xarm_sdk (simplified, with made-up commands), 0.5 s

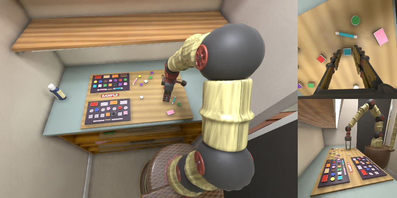R 490 -85 43, 0 0 -100, -87 49 -1, 38. Camera 44 171 780, 52 -15 -84, -28 -96 0
arm.set_servo_cartesian([490.1, -84.6, 42.9, -179.7, 0.1, -119.1])
arm.set_gripper_position(246)

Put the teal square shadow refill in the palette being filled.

arm.set_servo_cartesian([489.9, -83.8, 38.3, -179.7, 0.1, -119.2])
arm.set_gripper_position(143)
